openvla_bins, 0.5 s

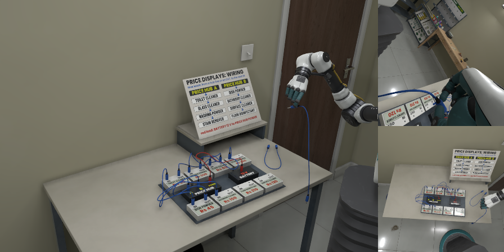R 438 -75 1510, -29 93 22, -30 13 -95, 2, tips 18 34 107, 19 57 108, 7 45 63, -10 43 55, -22 42 50. Base. Camera 899, 2 -91 -42

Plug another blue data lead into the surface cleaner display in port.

91 175 139 91 187 118 1 128 129 127 128 128 128 128 128 128 128 128 128 128 128 128 128 128 128
